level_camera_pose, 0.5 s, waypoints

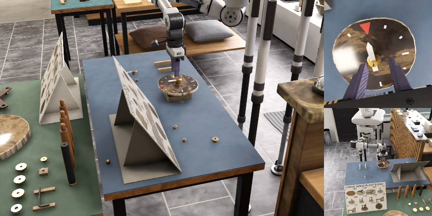R 36 717 1444, 0 100 0, -26 0 97, 37. Base. Camera 834, -2 53 85, 100 3 0
R509679611500600500474500597037 B500500500

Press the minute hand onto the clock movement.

R475684647501600500475500597037
